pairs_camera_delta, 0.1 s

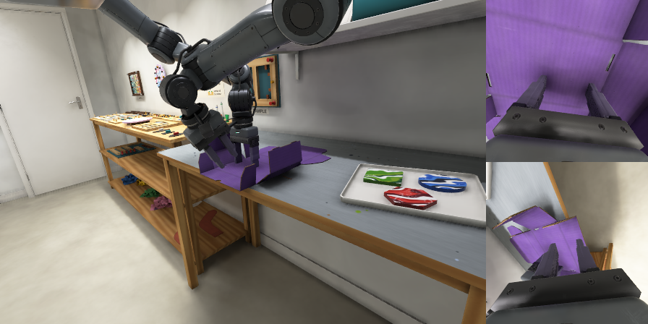R -46 -12 666, 47 69 55, -73 65 -20, 36. L 12 -1 864, 9 95 31, -65 -18 74, 76. Base. Camera 1083, -9 -95 -31

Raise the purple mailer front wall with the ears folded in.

R: position x=-8 y=+21 z=+22 rotation rx=-1.4 ry=-5.8 rz=-8.9 | L: position x=-1 y=+10 z=+2 rotation rx=-0.1 ry=+0.0 rz=+0.0 grip=-1 | base forward=+0 left=+0 turn_left=+0.0
